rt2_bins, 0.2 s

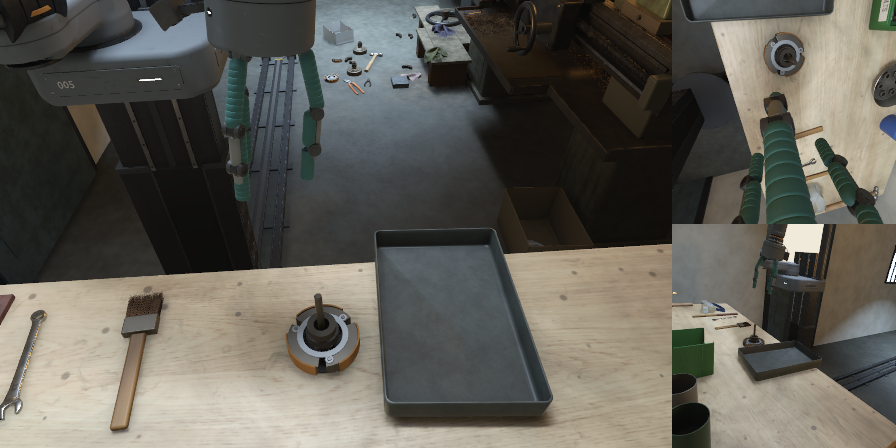R 409 304 268, 12 -12 -99, 82 57 3, 79. Camera 828 383 568, -73 -1 -68, 4 100 -5

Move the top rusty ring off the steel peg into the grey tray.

0 147 144 101 148 139 129 131
